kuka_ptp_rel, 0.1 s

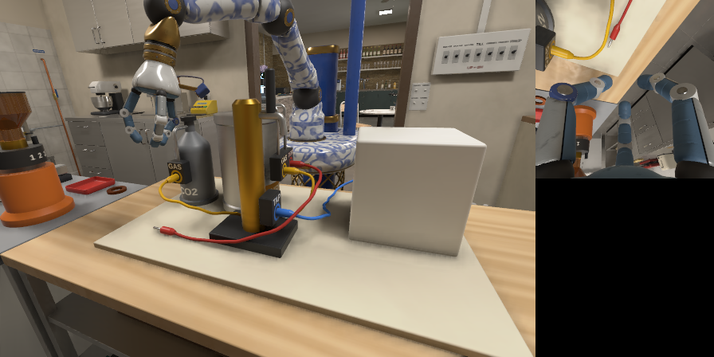R joints -1 44 -24 61 15 62 -21, 688 -140 1024, 25 -12 -96, 97 5 25, 37, tips 0 -26 147, 23 13 147, -23 13 147. Torso joints 519. Base. Camera 1049 306 1114, -84 -42 -34, -43 90 -4

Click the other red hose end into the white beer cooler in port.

PTP_REL {A1 0.00, A2 2.56, A3 0.45, A4 -0.47, A5 0.39, A6 -2.69, A7 0.71}
GRIP(37.4)
